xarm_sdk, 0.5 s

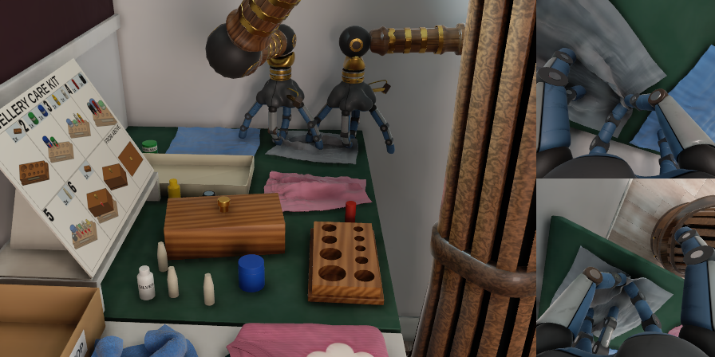R 537 -142 17, -1 0 -100, -57 82 0, 0, tips 0 -11 174, 115 0 177, 0 8 173, -116 0 177. L 674 -1 15, 0 1 -100, -57 82 1, 0, tips 0 11 175, 116 0 177, 0 -9 173, -116 0 177. Base. Camera -606 882 652, 75 -49 -44, -55 -83 -1
right.set_servo_cartesian([537.5, -142.0, 17.0, 179.7, -0.2, -145.2])
right.set_gripper_position(0)
right.move_thumb(0.0, -10.8, 174.2)
right.move_index(115.2, 0.0, 176.8)
right.move_middle(0.2, 8.0, 172.7)
right.move_ring(-116.3, 0.1, 177.1)
left.set_servo_cartesian([673.5, -1.4, 15.5, 179.4, 0.1, -145.2])
left.set_gripper_position(1)
left.move_thumb(0.0, 10.6, 174.6)
left.move_index(115.9, 0.1, 176.7)
left.move_middle(-0.3, -9.3, 172.7)
left.move_ring(-115.9, 0.0, 176.8)
base.move(0.0, 0.0, 0.0)

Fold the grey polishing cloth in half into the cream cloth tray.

right.set_servo_cartesian([536.8, -140.6, 31.6, 179.7, -0.2, -145.2])
right.move_thumb(0.0, -2.4, 168.9)
right.move_index(115.4, 0.0, 176.7)
right.move_middle(0.2, -5.0, 164.3)
right.move_ring(-115.6, 0.1, 177.4)
left.set_servo_cartesian([671.8, 1.3, 31.0, 179.4, 0.2, -145.2])
left.set_gripper_position(0)
left.move_thumb(0.0, 1.2, 168.7)
left.move_index(115.9, 0.1, 177.1)
left.move_middle(-0.3, 3.2, 164.7)
left.move_ring(-116.0, 0.0, 176.4)
base.move(-0.1, 0.1, 0.0)
